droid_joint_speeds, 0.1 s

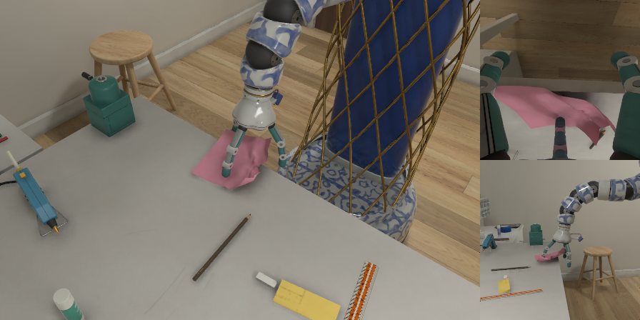R joints 4 0 -23 24 -45 -28 -71, 608 -32 -3, 19 1 -98, 44 89 10, 142, tips 0 -79 147, 69 40 147, -69 40 146. Torso joints 734. Camera 1129 370 618, -56 -46 -69, -64 77 1

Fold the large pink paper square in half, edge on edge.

[0.04, 0.03, 0.03, -0.01, 0.08, -0.07, -0.15, 0.01, 0.000, 0.000, 0.000, 0.000, 0.000, 0.000, 0.000, 0.000, 0.000, 0.000]
